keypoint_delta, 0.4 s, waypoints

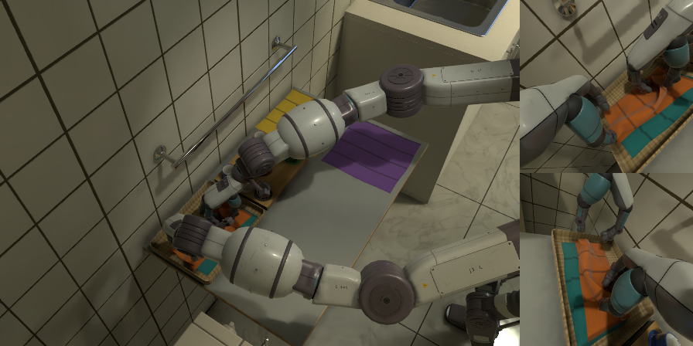R -140 1249 838, 1 100 0, -98 1 -22, 28, tips 21 34 153, 30 82 154, 6 82 154. L -233 1205 709, 0 100 0, 64 0 -76, 50, tips 21 -22 154, 30 -92 154, 6 -93 155. Base. Camera 1278, -2 78 63, 100 2 0

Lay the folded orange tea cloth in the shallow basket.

R492497498507497501526503508t500506500i500496500m500494500 L500500500497500503503500497t500500500i500500500m500500500 B500500500
